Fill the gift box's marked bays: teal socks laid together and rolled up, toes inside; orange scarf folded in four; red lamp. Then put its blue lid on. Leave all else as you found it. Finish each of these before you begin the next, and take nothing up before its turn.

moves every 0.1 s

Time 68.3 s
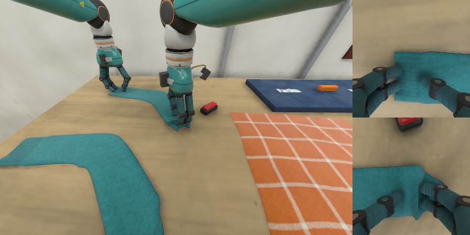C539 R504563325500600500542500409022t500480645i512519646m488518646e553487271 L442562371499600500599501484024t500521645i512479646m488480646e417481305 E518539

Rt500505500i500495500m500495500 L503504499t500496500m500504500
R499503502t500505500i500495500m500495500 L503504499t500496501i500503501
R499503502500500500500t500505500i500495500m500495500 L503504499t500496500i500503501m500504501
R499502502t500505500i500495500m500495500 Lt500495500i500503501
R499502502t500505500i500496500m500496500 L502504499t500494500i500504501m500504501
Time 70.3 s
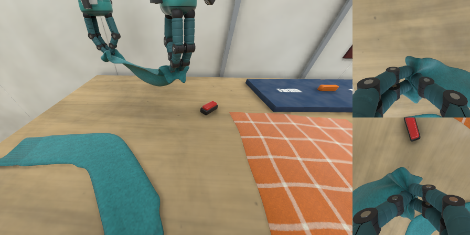C539 R502525327500600501541501409000t500492646i512505646m488504647e556467273 L445525369500600500599500484000t500508647i512493648m488494648e411463303 E518539

R500478501 L500478500
R500487500 L500487500
R500495500
hold
hold
hold
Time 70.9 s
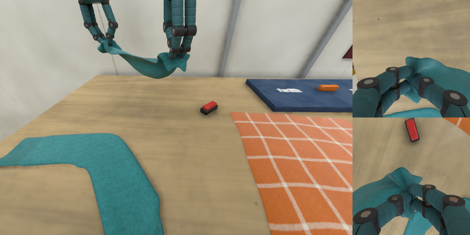C539 R502520327500600500541500409000t500492646i512505646m488504647e555463273 L445520369500600500599500484000t500507647i512494647m488494648e411460303 E518539

hold
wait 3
R500501500 B496499504
L500501500 B485497517
B470494533
R498498495 B458492546
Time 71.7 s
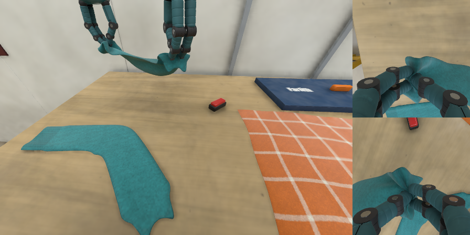C539 R502520327500600500541500409000t500492646i512505646m488504647e556463274 L445521369500600499599500484000t500507647i512494647m488494648e413460306 E518539

B454491549
B461492542
B475495527
B491498510
hold
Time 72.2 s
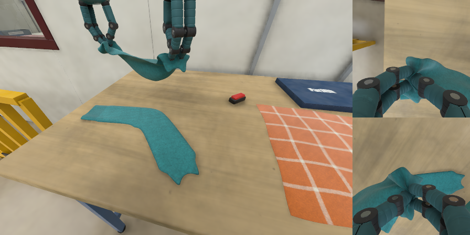C539 R502520327500600500541500409000t500492646i512505647m488504647e555464274 L445520369500600500599500484000t500507647i512494647m488494648e411460303 E518539

hold
hold
hold
hold
hold
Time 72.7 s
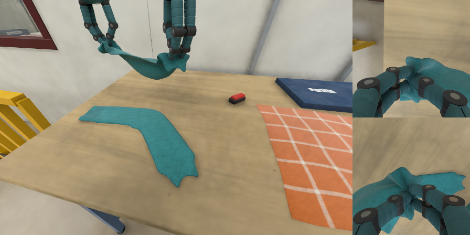C539 R502520327500600500541500409000t500492646i512505647m488504647e555464273 L445520369500600500599500484000t500507647i512494647m488494648e411460303 E518539

hold
hold
hold
hold
R502500500 L501500500
